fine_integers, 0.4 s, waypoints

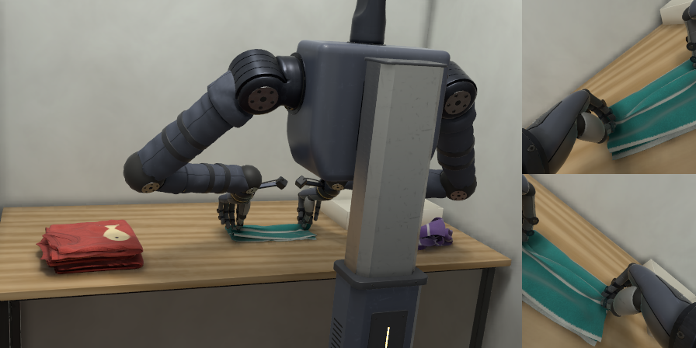R 478 -84 31, 16 7 -98, 98 6 17, 0, tips 14 37 125, 20 51 126, 4 51 126, -12 47 121, -27 49 109. L 472 116 30, 17 -5 -98, -99 0 -17, 0, tips 16 -43 122, 21 -57 125, 4 -55 124, -12 -51 121, -27 -54 109. Base. Camera -1134 630 610, 91 -32 -24, -32 -95 7
47823,-8435,3072,20861,22366,2457,0,1446,3669,12516,2028,5106,12582,365,5138,12589,-1224,4712,12114,-2710,4890,10902,47214,11639,3025,-21475,21640,-2404,0,1570,-4251,12235,2120,-5656,12524,400,-5483,12444,-1249,-5088,12140,-2748,-5370,10899,0,0,0

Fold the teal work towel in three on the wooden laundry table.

47084,-8493,4289,20161,21686,3705,0,1675,5423,11933,2031,4295,12292,405,4813,12402,-1223,4750,12112,-2747,4976,10901,46412,11686,4358,-20706,20948,-3645,5,1626,-4862,11996,2018,-5224,12256,411,-5291,12352,-1249,-5081,12141,-2741,-5366,10900,-12,-1,0
